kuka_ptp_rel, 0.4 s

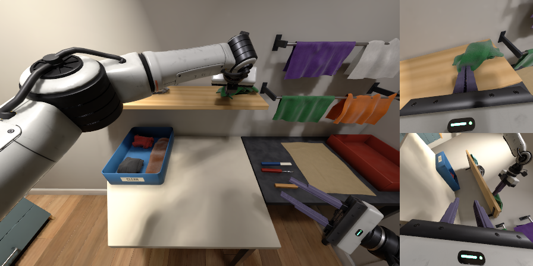R joints -31 23 33 115 121 -65 37, 378 -278 185, 67 74 0, 37 -34 87, 45. L joints 107 -10 -95 52 -118 64 63, 701 -121 377, 79 -13 -59, -16 -99 0, 3. Torso joints 394. Base. Head 0 38. Camera 157 0 576, 79 0 -61, 0 -100 0

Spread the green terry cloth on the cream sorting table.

R: PTP_REL {A1 0.04, A2 0.02, A3 -0.05, A4 -0.03, A5 -0.04, A6 0.03, A7 0.01}
L: PTP_REL {A1 4.50, A2 6.70, A3 3.19, A4 7.72, A5 2.25, A6 1.64, A7 -2.79}
L: GRIP(1.8)
